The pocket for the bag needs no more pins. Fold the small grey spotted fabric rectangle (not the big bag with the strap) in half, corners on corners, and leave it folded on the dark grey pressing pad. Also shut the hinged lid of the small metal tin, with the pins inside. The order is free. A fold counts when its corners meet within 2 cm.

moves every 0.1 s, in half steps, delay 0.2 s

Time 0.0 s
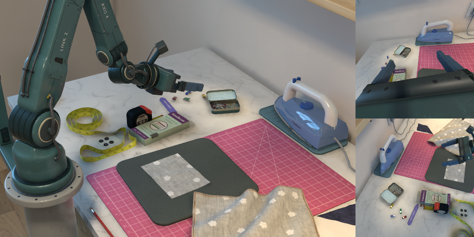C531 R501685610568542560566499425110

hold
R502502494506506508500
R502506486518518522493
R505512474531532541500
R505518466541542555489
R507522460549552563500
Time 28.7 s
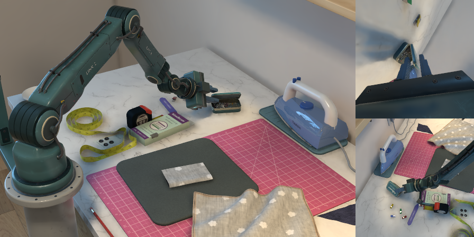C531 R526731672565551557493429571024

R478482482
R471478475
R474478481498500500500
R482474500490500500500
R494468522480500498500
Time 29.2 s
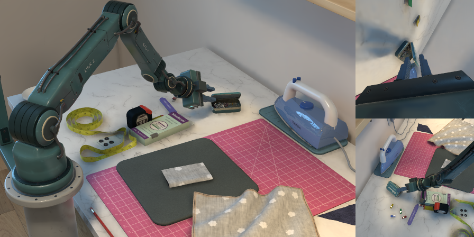C531 R523728668565551557493429571024

R505472532472500497500
R517478532468500497500
R531490525464500497500
R544500519462500497500
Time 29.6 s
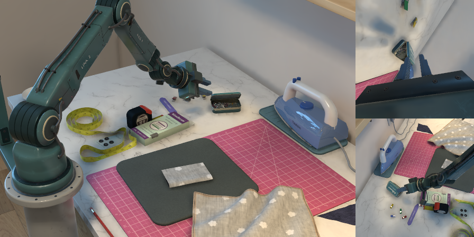C531 R521722672565558549492440580024

R546510511464500497500
R544514505472500497500
R530520495484500498500
R518524486
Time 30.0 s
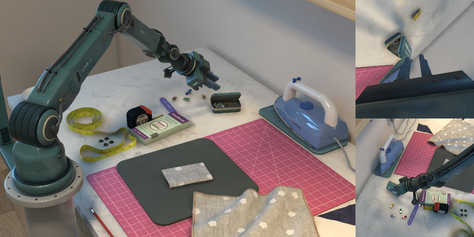C531 R529723675566567534491462592024

R506528484498500500500
R502528486
R502526488
R502524490
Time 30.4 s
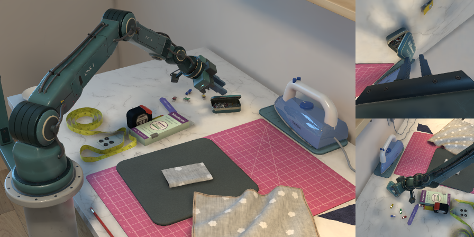C531 R532727673567568531491466594024

R500522492
R500520496
R500516498
R500514498
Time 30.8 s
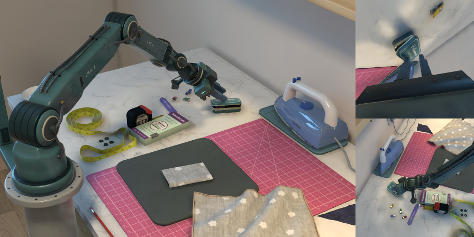C531 R533732671567568531491466594024

hold
R500504500
hold
hold
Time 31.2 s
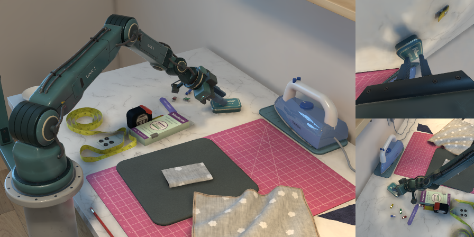C531 R533734671567568531491466594024

hold
hold
hold
hold
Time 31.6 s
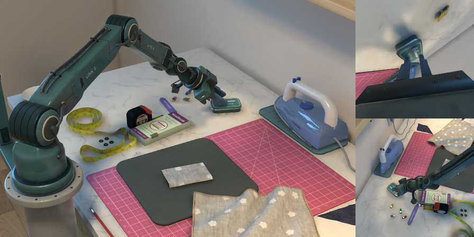C531 R533734671567568531491466594024

hold
hold
R498474498500500500512
R494448492498500500540
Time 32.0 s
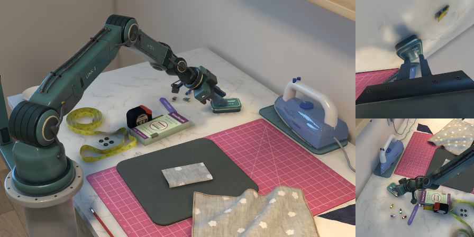C531 R533734671567568531491466594024

R481426474494500498540
R465424451488500498540
R455424439486500498540
R453430437484500500540
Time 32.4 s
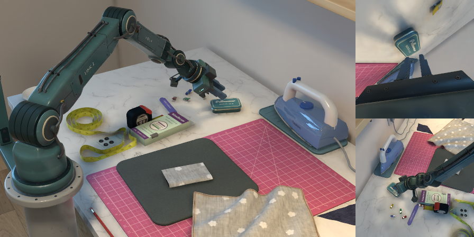C531 R531726669567568529491468594032

R461444445486500500540
R471460459490502500540
R484478478494502500523
hold
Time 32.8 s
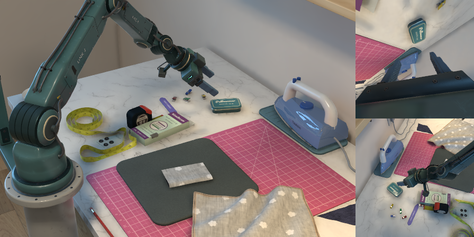C531 R522711656568570523490478597098

hold
hold
hold
hold
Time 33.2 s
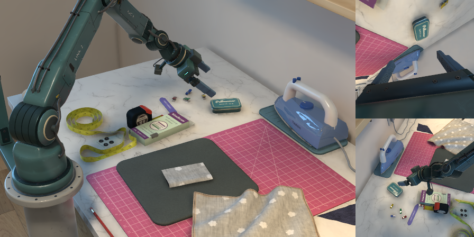C531 R521709654568570521491480598110

hold
hold
hold
hold
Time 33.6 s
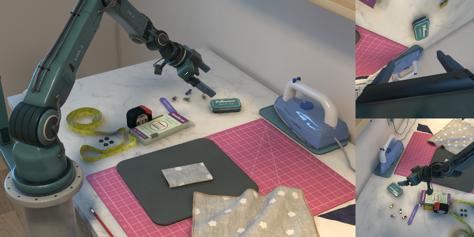C531 R521710654568570521491480598110

hold
hold
hold
hold
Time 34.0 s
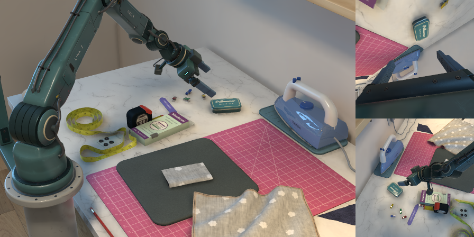C531 R521710654568570521491480598110

hold
hold
hold
hold
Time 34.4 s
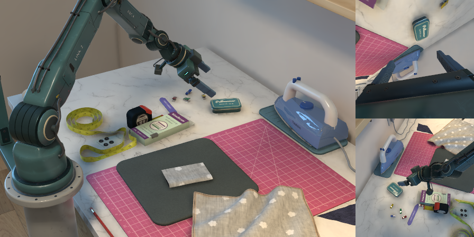C531 R521710654568570521491480598110

done
